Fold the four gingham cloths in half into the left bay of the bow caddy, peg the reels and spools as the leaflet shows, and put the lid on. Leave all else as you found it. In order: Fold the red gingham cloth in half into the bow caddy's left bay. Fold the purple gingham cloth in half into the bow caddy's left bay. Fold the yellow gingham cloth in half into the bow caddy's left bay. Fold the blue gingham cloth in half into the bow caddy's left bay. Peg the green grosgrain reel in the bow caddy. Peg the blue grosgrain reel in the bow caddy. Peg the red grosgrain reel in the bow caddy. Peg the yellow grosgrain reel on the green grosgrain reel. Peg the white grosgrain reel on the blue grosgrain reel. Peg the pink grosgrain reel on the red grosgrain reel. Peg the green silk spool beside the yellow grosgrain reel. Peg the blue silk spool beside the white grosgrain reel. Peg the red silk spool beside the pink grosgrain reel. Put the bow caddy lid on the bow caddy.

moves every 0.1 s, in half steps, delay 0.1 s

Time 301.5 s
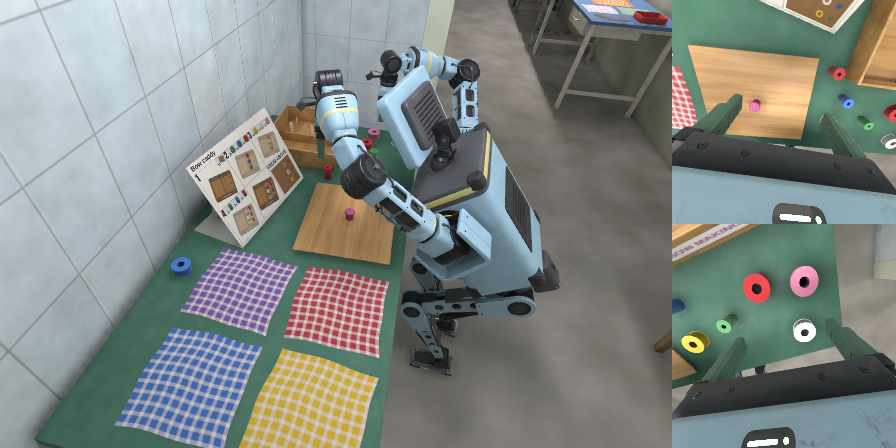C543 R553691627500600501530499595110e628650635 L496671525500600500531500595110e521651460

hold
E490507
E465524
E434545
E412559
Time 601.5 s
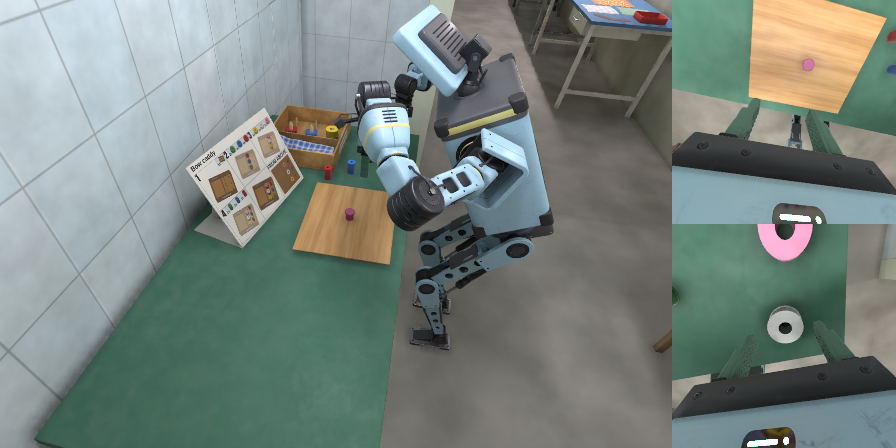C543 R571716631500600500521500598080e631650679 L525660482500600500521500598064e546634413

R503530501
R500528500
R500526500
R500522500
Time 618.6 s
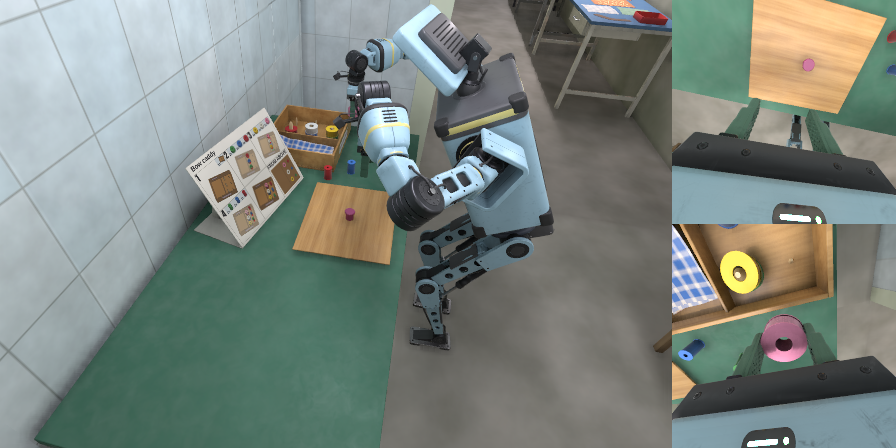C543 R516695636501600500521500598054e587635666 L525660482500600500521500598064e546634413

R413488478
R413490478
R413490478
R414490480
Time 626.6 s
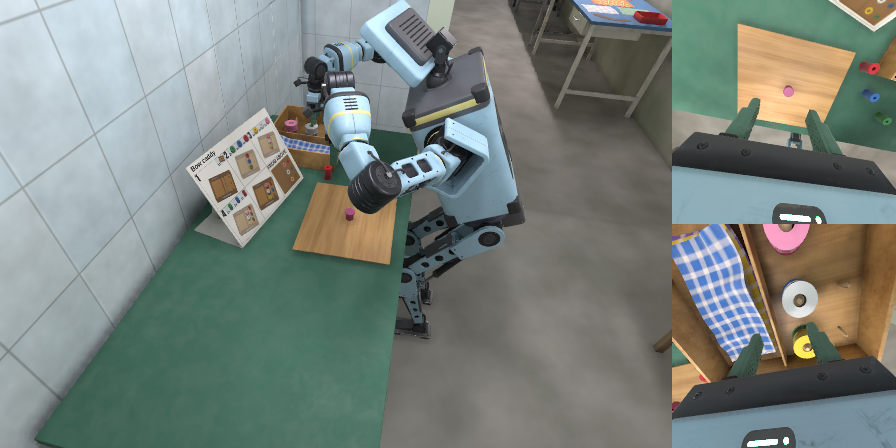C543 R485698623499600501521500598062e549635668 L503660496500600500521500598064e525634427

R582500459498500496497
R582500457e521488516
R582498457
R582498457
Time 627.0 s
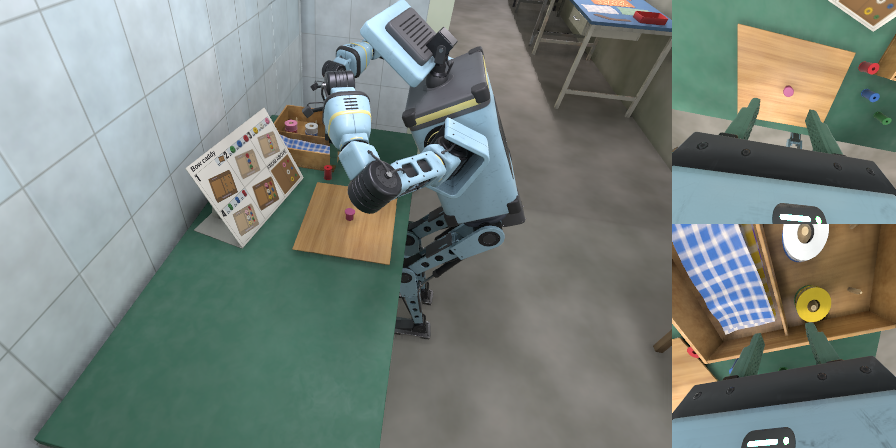C543 R503698614500600500521500598059e554633672 L503660496500600500521500598064e525634427

R582500459
R581502460
R581508460e501492497
R581516460e497488495
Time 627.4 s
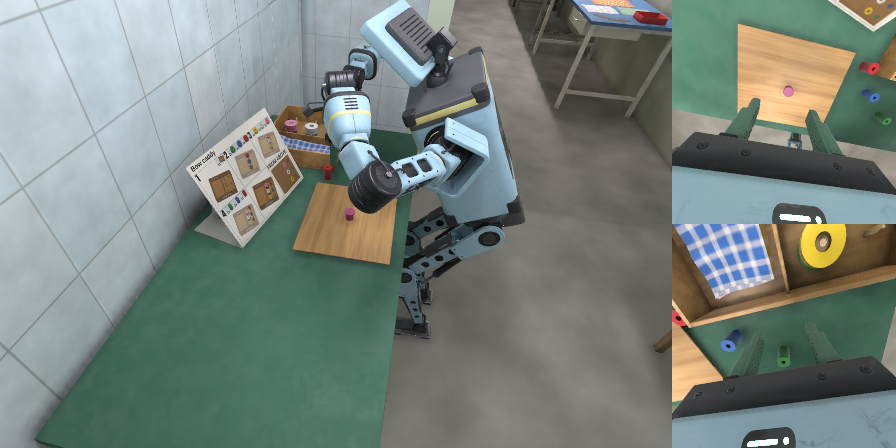C543 R521698605499600500521500598059e556632673 L503660496500600500521500598064e525634427

R578518464e493494490
R574518465
R564516471
R549514478501500497500
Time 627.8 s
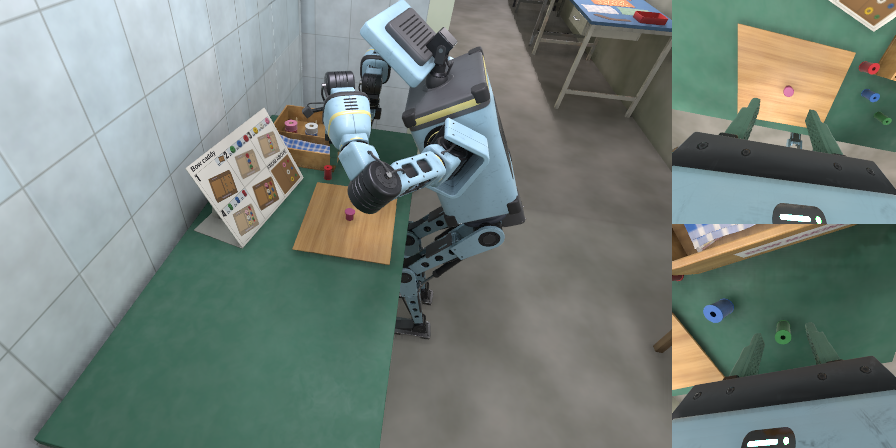C543 R537702597499600500521500598059e553631671 L503660496500600500521500598064e525634427

R530510485
R514504493
hold
hold
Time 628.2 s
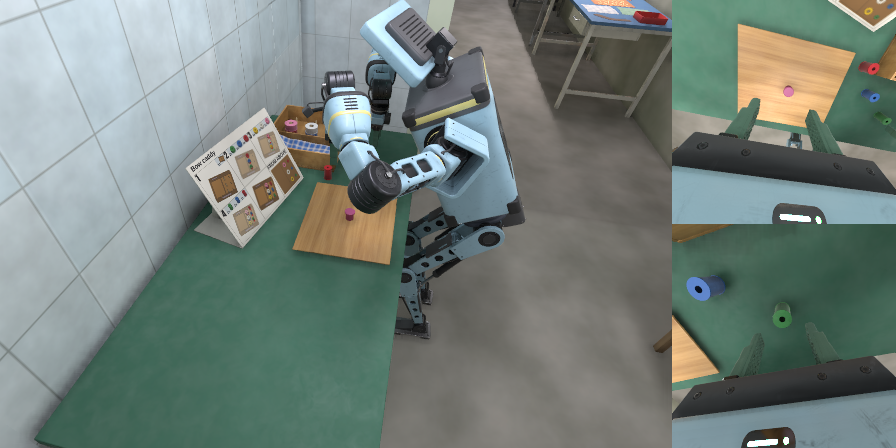C543 R543704594500600500521500598059e552632669 L503660496500600500521500598064e525634427

R500500500
R500504500
R497514499
R496524500
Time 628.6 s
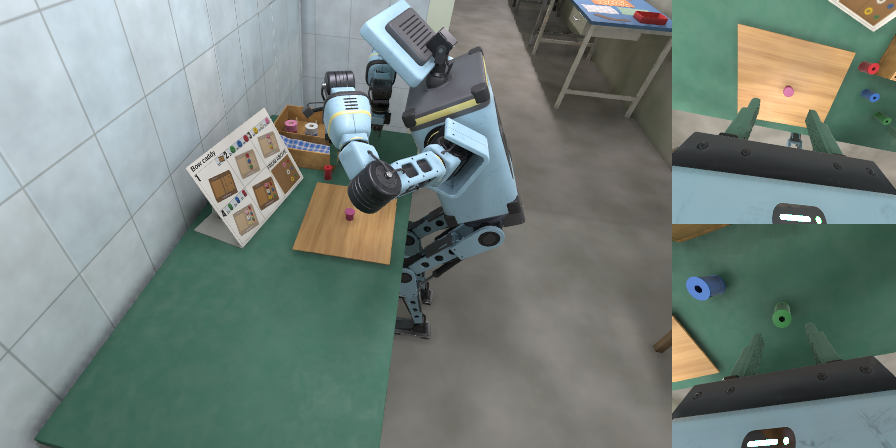C543 R543705594500600500521500598059e551633669 L503660496500600500521500598064e525634427

R496534500
R496540500
R495540498
R496538500
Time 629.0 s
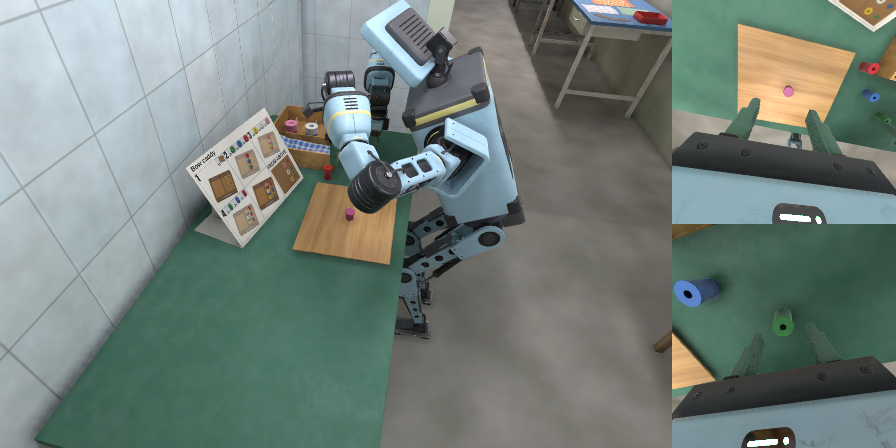C543 R542712594500600500521500598059e549638668 L503660496500600500521500598064e525634427

R498534501
R500528500e495514498
R500526500e495508498
R500524500
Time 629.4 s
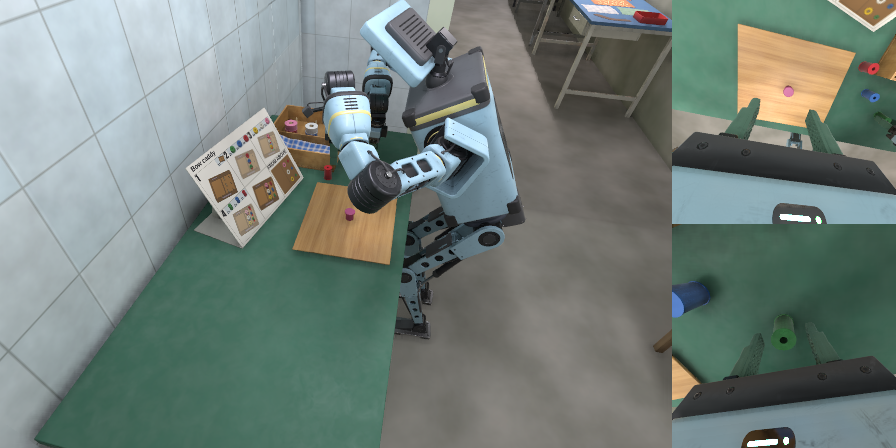C543 R541719594500600500521500598059e548642667 L503659496500600500521500598064e525634427

R502518499
R500510500
hold
hold
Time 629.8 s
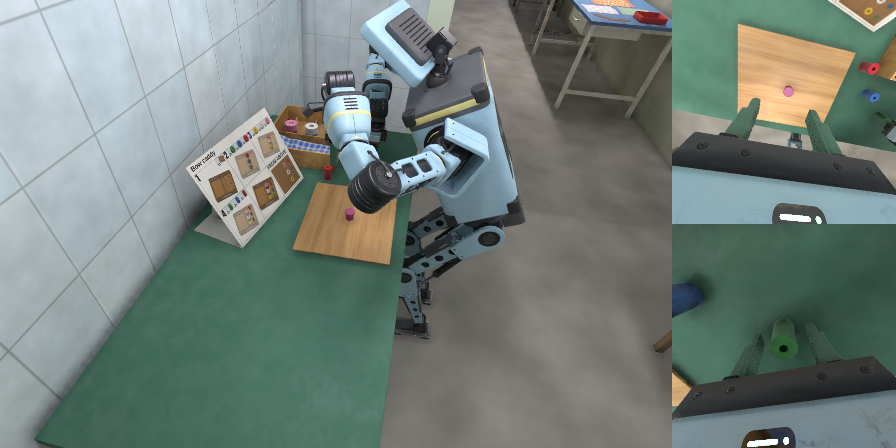C543 R541723594500600500521500598059e547643667 L503660496500600500521500598064e525634427

R500500500
hold
R500500500500500500495
hold
R500500500500500500495
hold
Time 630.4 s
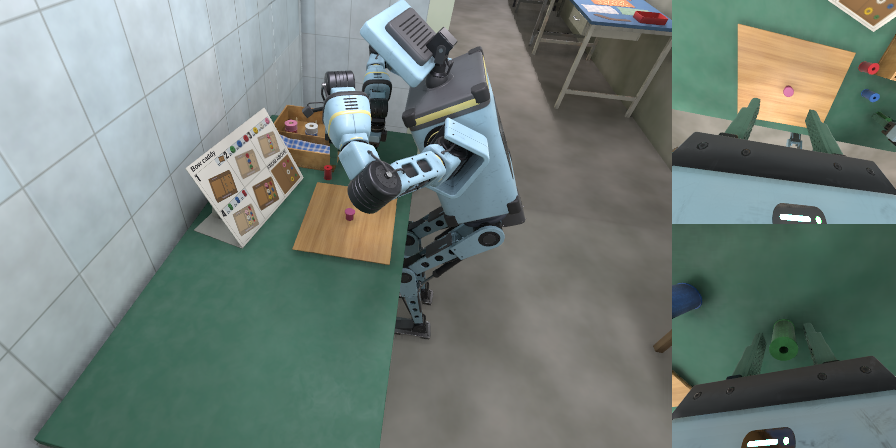C543 R541723594500600500521500598049e547643667 L503660496500600500521500598064e525634427

R500500500500500500495
hold
R500500500500500500495
hold
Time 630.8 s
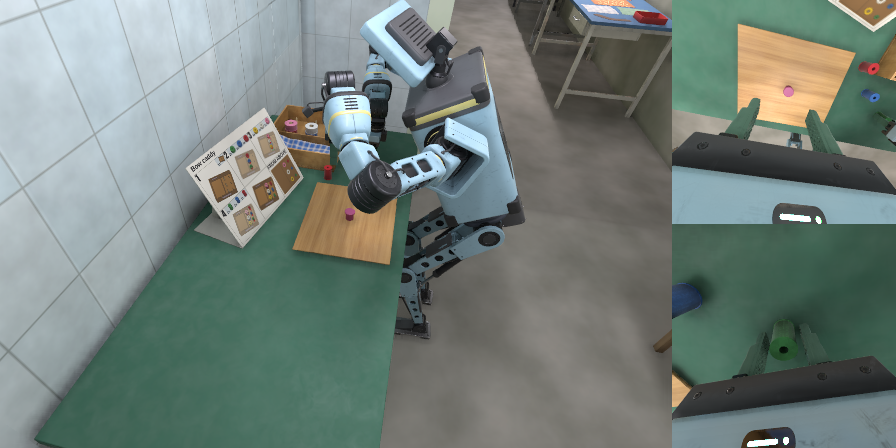C543 R541723594500600500521500598039e547643667 L503660496500600500521500598064e525634427

R500500500500500500495
hold
R500500500500500500495
hold
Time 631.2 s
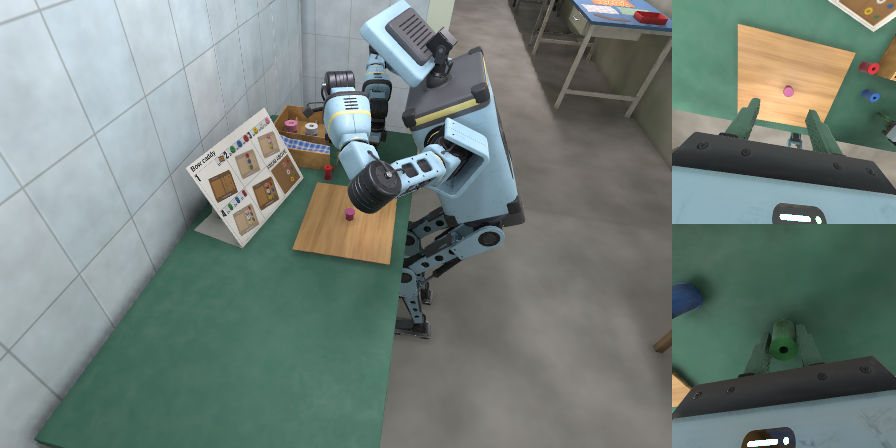C543 R541723594500600500521500598031e547643667 L503660496500600500521500598064e525634427

R500500500500500500495
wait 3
R500490500
R500478500
R500466500
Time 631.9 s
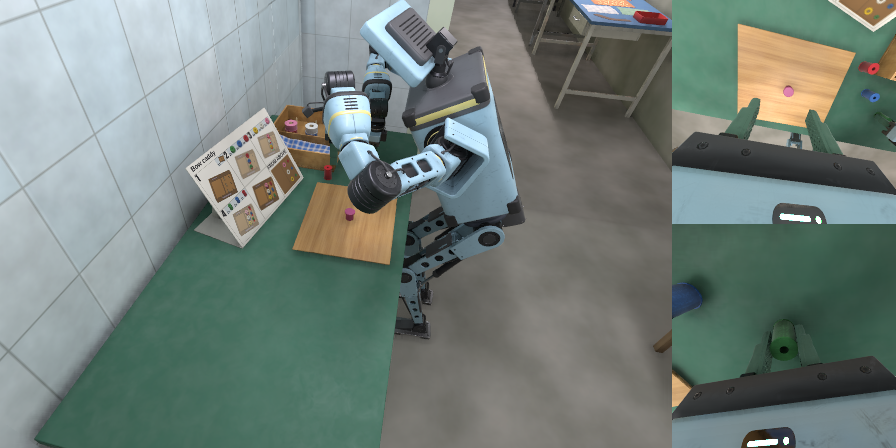C543 R541721594500600500521500598031e547642667 L503660496500600500521500598064e525634427

R500458500
R497450504
R494448510
R480450528
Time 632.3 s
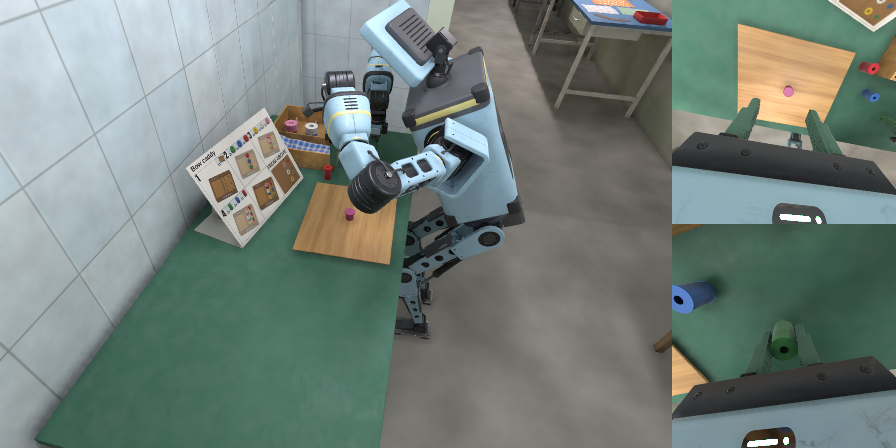C543 R541712595500600500521500598031e551636669 L503660496500600500521500598064e525634427

R467452546e547472532
R460456558
R455462562
R452470566501500502500
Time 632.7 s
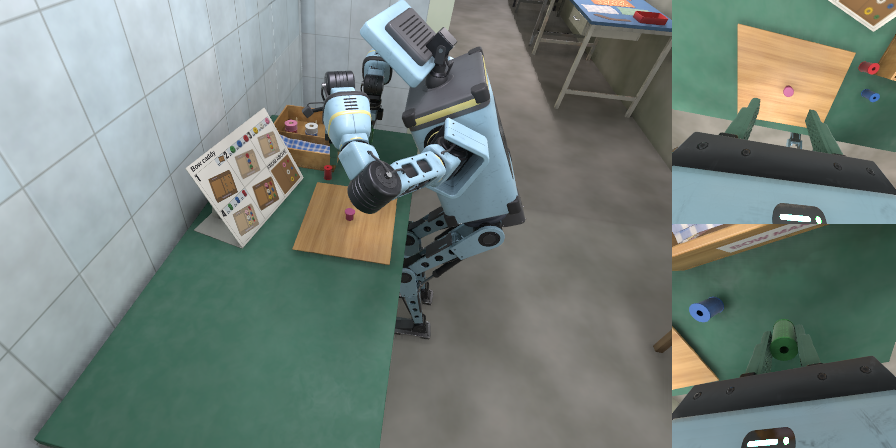C543 R534701605500600500521500598031e562632677 L503660496500600500521500598064e525634427

R453478568
R451488569
R450496570e526508516
R451502571500500500500e522508513
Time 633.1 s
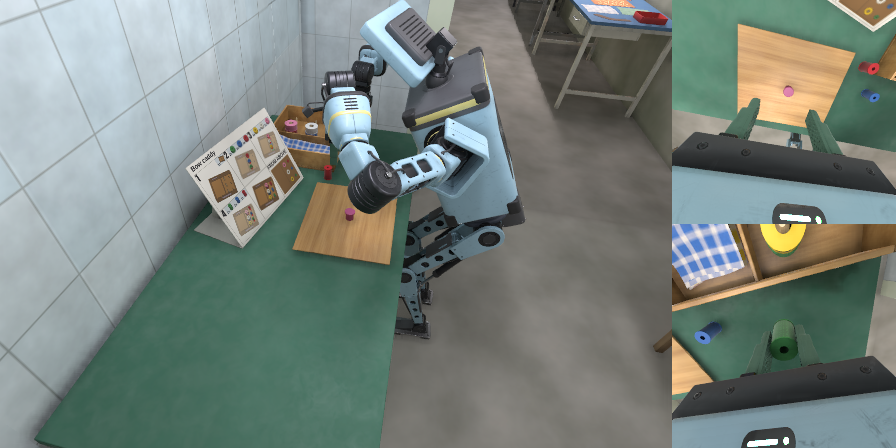C543 R523697620500600500521500598031e569634682 L503660496500600500521500598064e525634427

R451502571e520510513
R449504572501500502500e513510509
R448502571e507508505
R452502566e504504503
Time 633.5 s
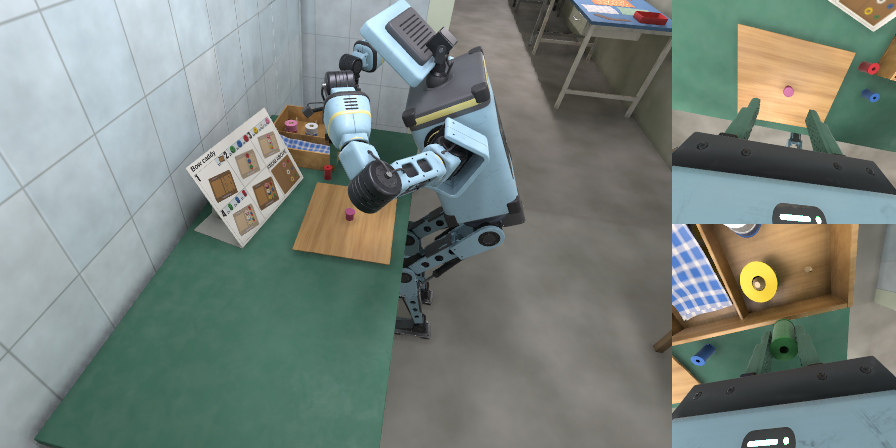C543 R512697636500600500521500598031e572636684 L503660496500600500521500598064e525634427

R459502561
R466500548
R475500535
R487500518
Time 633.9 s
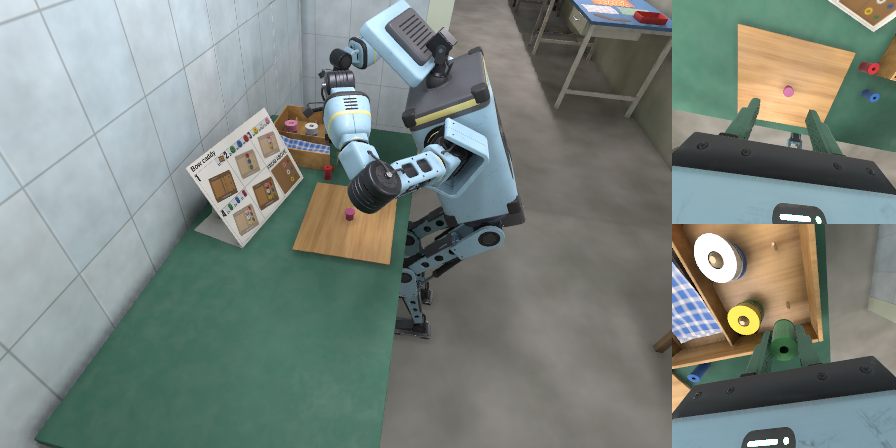C543 R504698648500600500521500598031e572637684 L503660496500600500521500598064e525634427

hold
R500500500
hold
hold
R500506500
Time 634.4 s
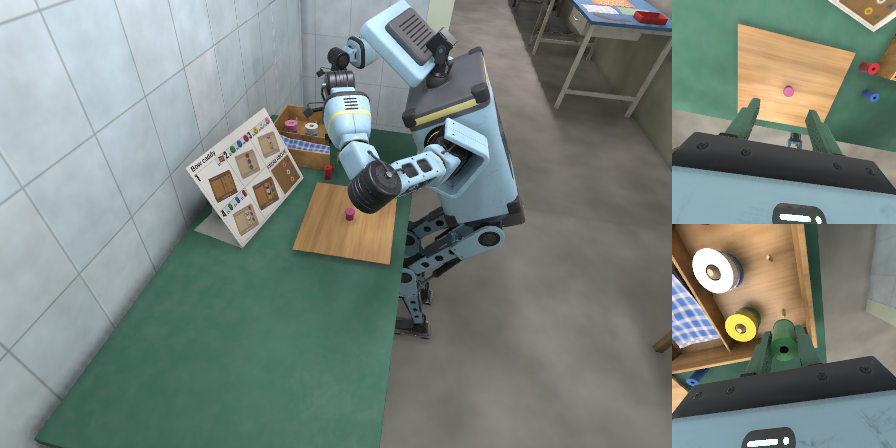C543 R503698650500600500521500598031e572638684 L503660496500600500521500598064e525634427

R500516500
R500526500
R498530501
R497536499
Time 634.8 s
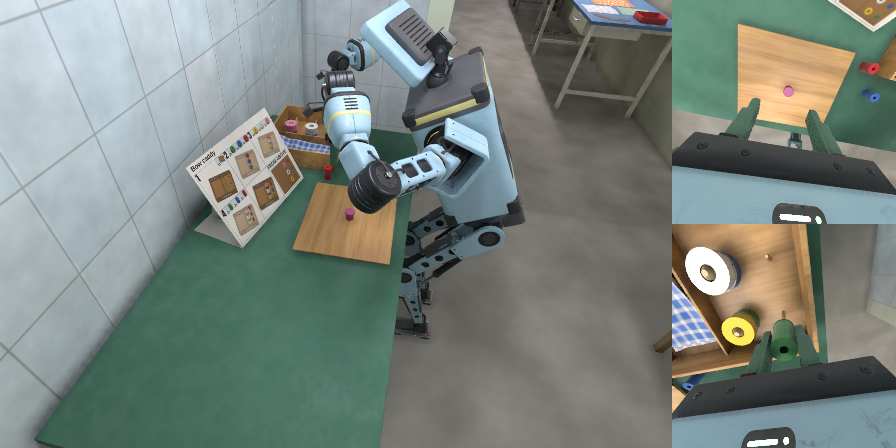C543 R502703650500600500521500598031e571640684 L503660496500600500521500598064e525634427

R499536498
R500532500
R500524500
R500520500e496500497
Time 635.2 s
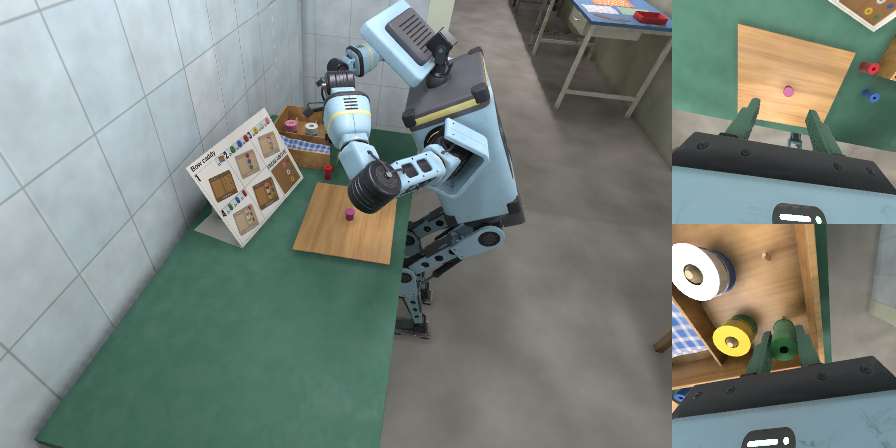C543 R502710650500600500521500598031e570642684 L503660496500600500521500598064e525634427

R500516500
R500512500
R500514500
R500512500
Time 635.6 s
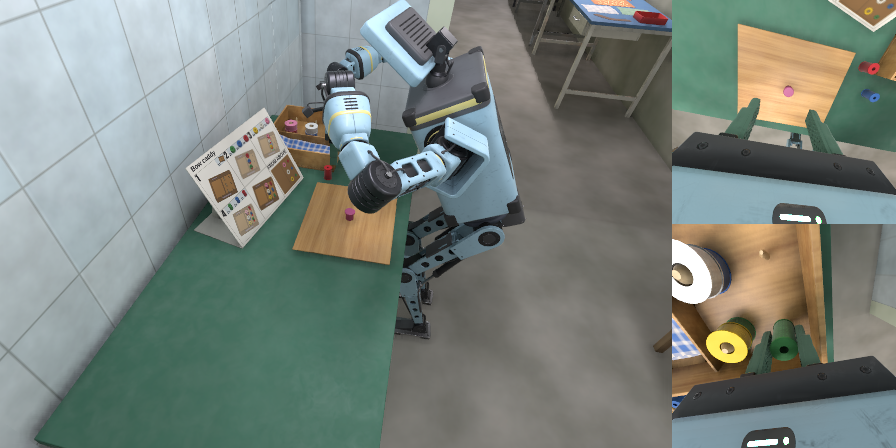C543 R502713650500600500521500598031e570643684 L503660496500600500521500598064e525634427

R500512500
R500510500
R500506500
R500502500
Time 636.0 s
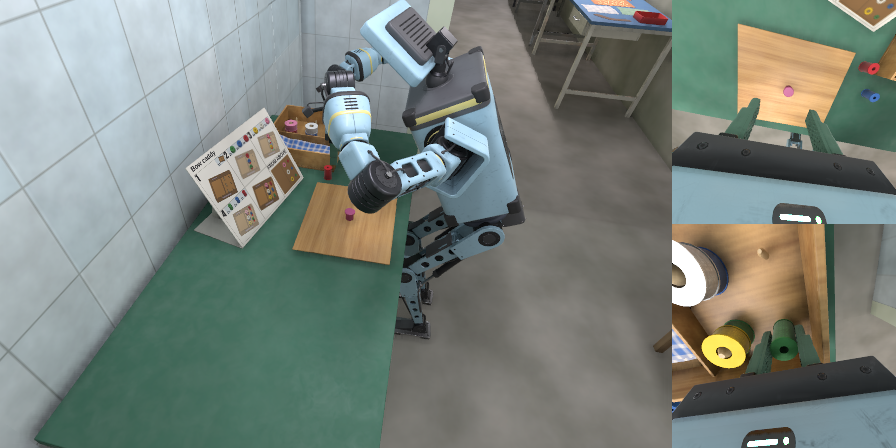C543 R502715650500600500521500598031e569644684 L503660496500600500521500598064e525634427

hold
hold
R500504500
R500508500
R500512500
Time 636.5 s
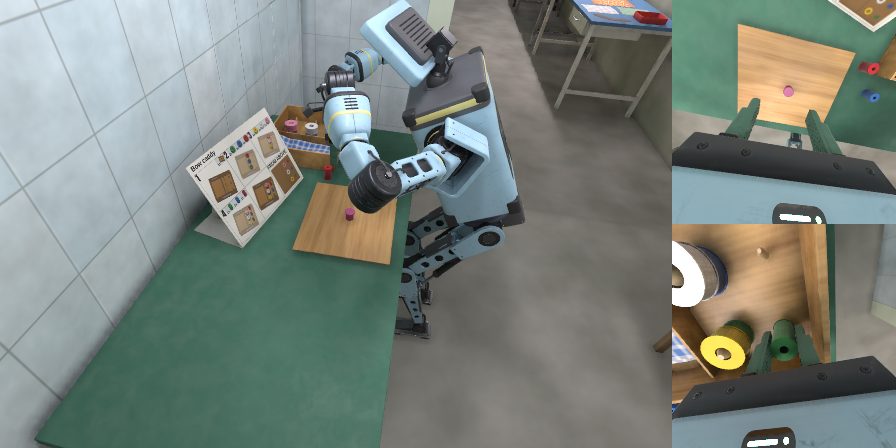C543 R502716650500600500521500598031e569644684 L503660496500600500521500598064e525634427

R500514500
R500514500
R500514500
R500512500
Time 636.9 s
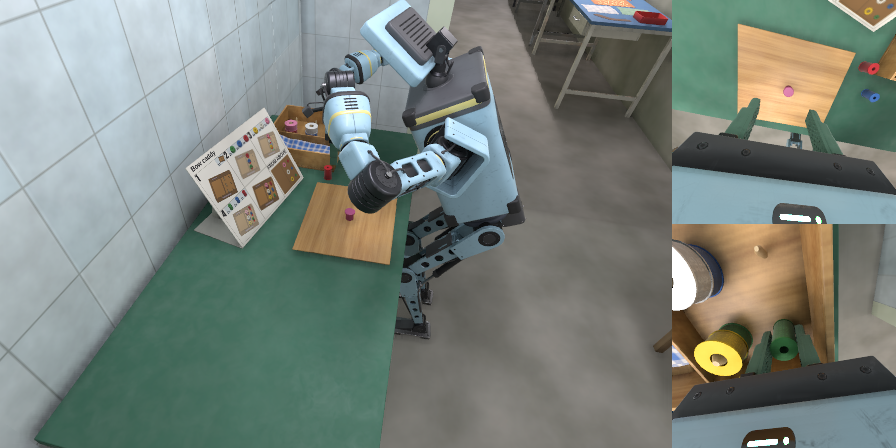C543 R502719650500600500521500598031e569645684 L503660496500600500521500598064e525634427

R500510500
hold
hold
R500502500500500500510
hold
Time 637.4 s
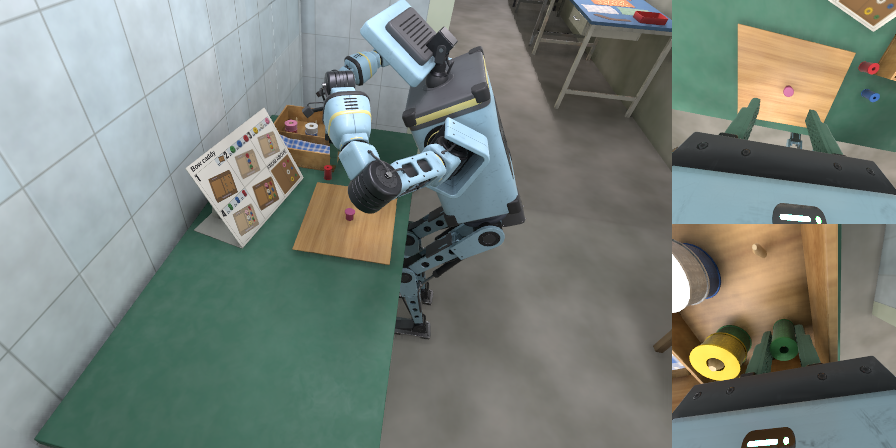C543 R502720650500600500521500598031e569646684 L503660496500600500521500598064e525634427

hold
hold
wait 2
R500498500
R500488500
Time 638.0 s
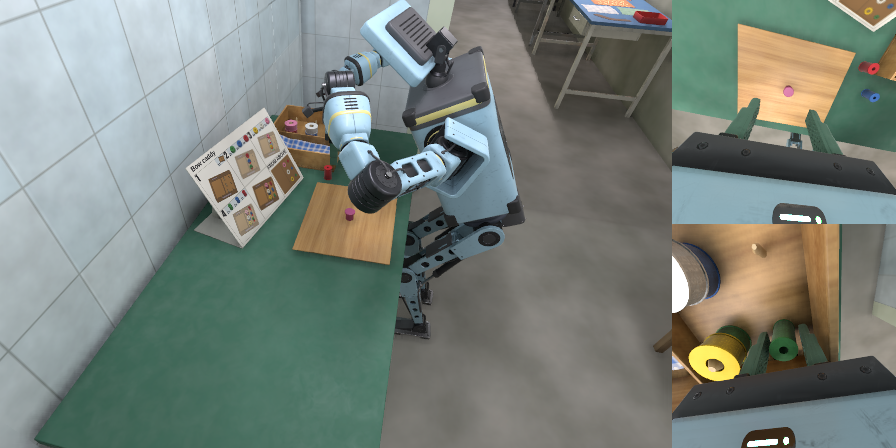C543 R502720650500600500521500598041e569646684 L503660496500600500521500598064e525634427

R500478500
R500466500
R500458500
R500452500e507476501 Le500500500
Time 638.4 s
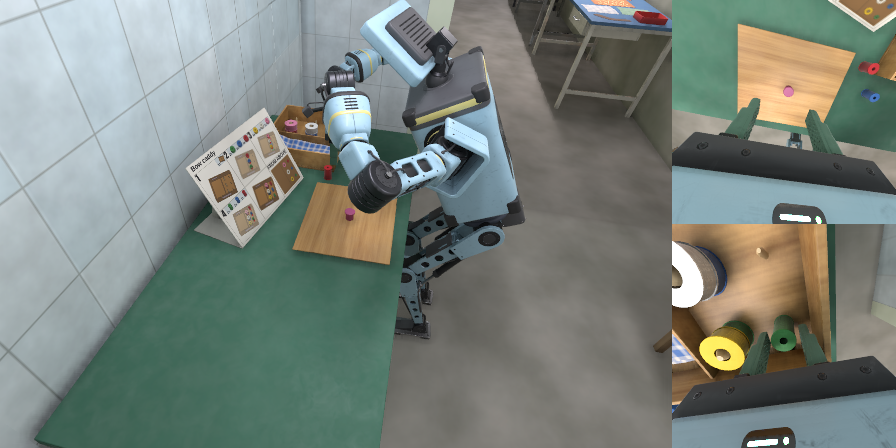C543 R502713650500600500521500598041e570644684 L503660496500600500521500598064e525634427

R499448498
R501448493500500500500
R504452485500500500503
R514466460
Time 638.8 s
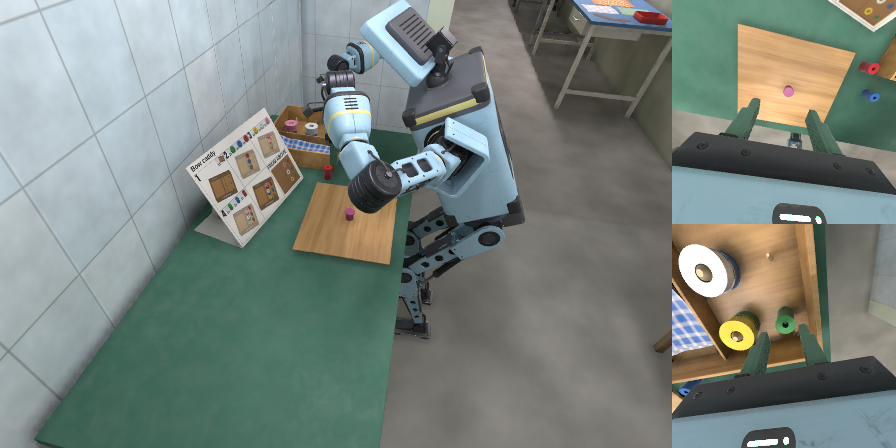C543 R503702648500600500521500598044e571639684 L503660496500600500521500598064e525634427

R520480432500500500503
R523490420e477486485
R524496417499500498503e473482482
R524500417
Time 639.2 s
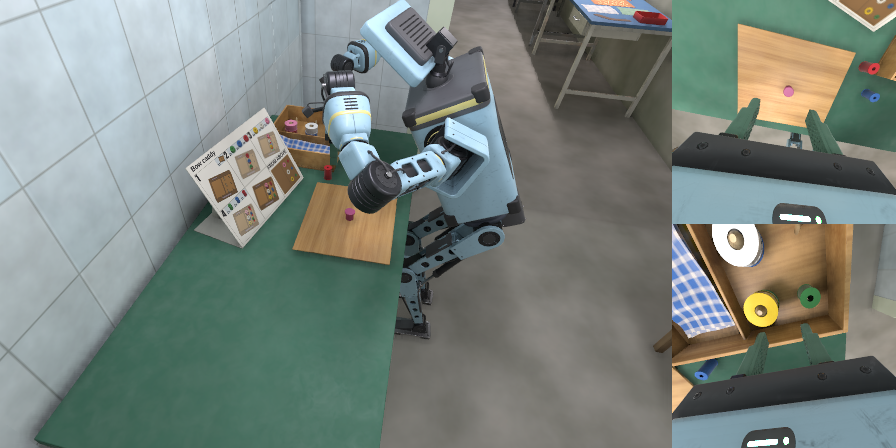C543 R507699632500600500521500598050e566636681 L503660496500600500521500598064e525634427

R525500416500500500503
R526502418
R524500419499500498503
R524500419e458486465
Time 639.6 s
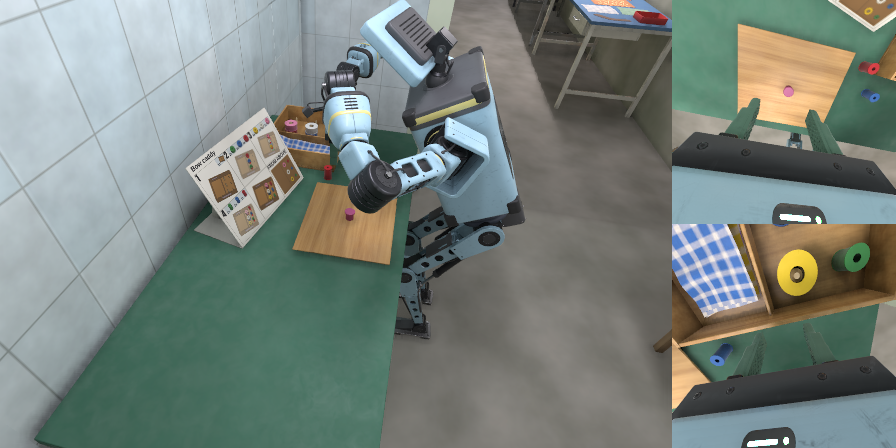C543 R513699614500600501521499598056e558634675 L503660496500600500521500598064e525634427

R524500417e455484460
R522502418e456484457
R519506417
R512510416
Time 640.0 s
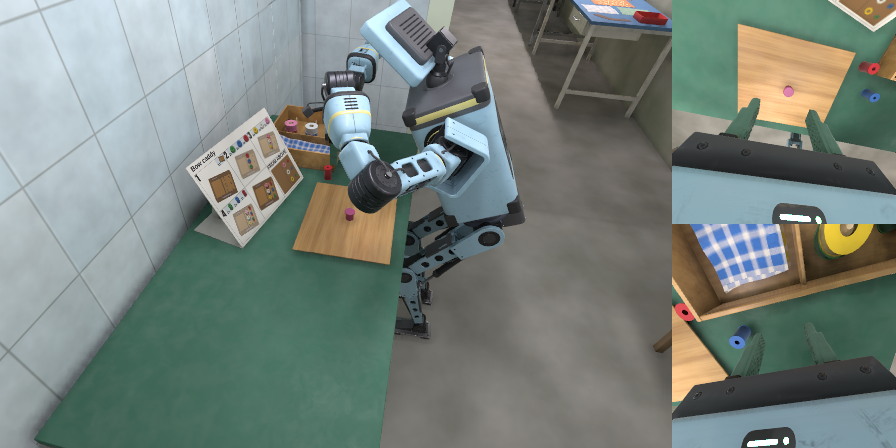C543 R518700595500600501521499598056e548631665 L503660496501600500521500598064e524635427

R503514416498500501503
R500518424
R501518430
R501514444500500500500e469502451
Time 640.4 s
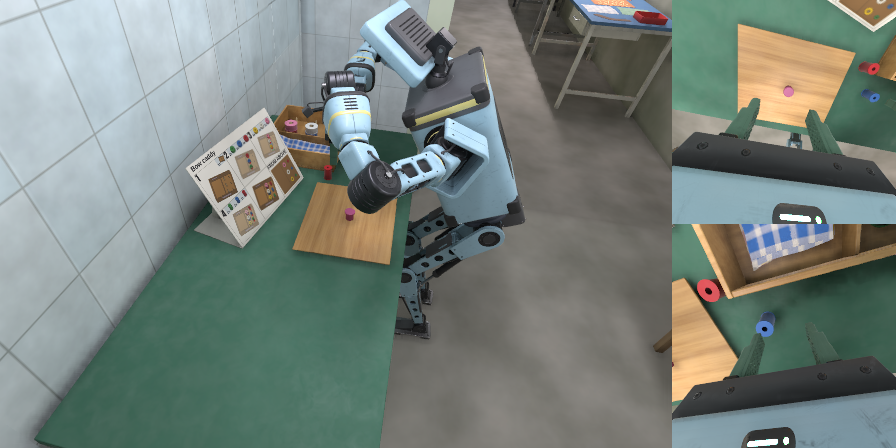C543 R518704578500600500521500598059e537632651 L503660496500600500521500598064e524634427

R500510460e480498463
R498506479
hold
hold
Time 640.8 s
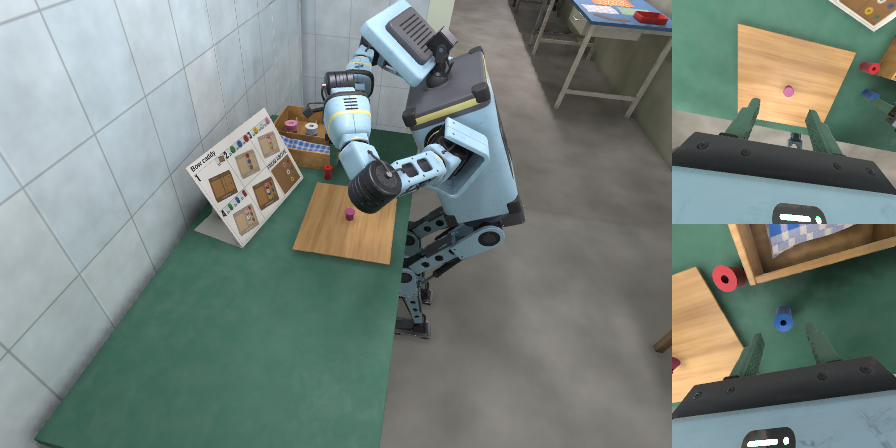C543 R518705572500600500521500598059e534632646 L503660496500600500521500598064e525634427

hold
R500508500
R500520500
R500530500
